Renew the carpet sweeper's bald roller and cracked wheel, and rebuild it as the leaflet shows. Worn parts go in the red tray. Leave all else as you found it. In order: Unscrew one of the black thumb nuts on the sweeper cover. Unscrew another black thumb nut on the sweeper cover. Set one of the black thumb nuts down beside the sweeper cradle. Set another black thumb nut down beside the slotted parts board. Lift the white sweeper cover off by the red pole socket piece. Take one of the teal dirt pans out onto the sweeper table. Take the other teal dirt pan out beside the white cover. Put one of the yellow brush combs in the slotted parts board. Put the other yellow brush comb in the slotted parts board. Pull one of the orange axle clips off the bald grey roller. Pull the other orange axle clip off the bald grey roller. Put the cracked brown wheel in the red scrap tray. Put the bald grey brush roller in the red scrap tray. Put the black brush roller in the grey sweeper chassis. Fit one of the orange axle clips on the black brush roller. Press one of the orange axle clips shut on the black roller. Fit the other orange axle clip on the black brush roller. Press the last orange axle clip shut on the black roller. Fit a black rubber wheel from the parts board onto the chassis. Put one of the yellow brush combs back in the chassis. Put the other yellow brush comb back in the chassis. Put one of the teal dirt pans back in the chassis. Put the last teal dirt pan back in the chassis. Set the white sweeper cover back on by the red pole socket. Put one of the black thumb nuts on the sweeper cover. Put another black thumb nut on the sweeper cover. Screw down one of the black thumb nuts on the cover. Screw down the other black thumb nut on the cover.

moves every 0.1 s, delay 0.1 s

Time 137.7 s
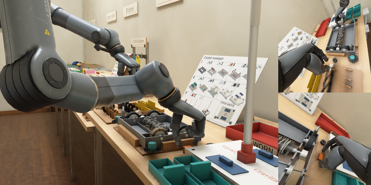C509 R536568446501600500598499518019t517521623i526571625m506544575r487540567e458516368 L490541541500600500410500544012t517467623i525439625m506439624r487460566e388456569

R500457500e508497496
R500463500e509497497
R500474500
R500488500
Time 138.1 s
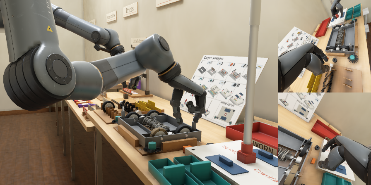C509 R535550446501600500598499518019t517521623i526571625m506544575r487540567e461515367 L490541541500600500410500544012t517467623i525439625m506439624r487460566e388456569

R500497500
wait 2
Ri500501500
Rt500494501i501508501m500501508
Rt500482502i502520502m500508528
Rt500472500i502526500m500534545
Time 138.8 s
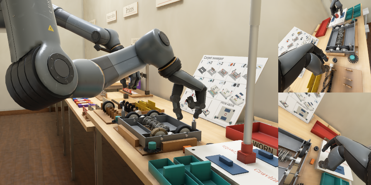C509 R535549446500600500598500518025t517518624i526576626m506544580r487540567e461515367 L490541541500600500410500544012t517467623i525439625m506439624r487460566e388456569

Rt500472498i502523498m500557540
Ri502516497m500550521
Rm500533504
Rm500514499
